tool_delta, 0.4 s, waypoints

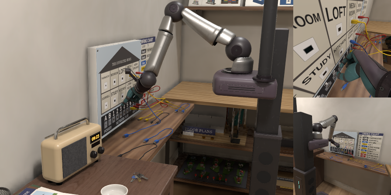R -114 443 1698, -62 78 9, 13 -2 99, 8, tips 15 26 125, 17 55 122, 6 43 74, -10 40 66, -21 39 59. Base. Camera 624, 0 24 97, 100 -1 0

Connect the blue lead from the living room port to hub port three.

R462431543526499470505t500500500i498511504m500500500r500500499l500500500 B500500499
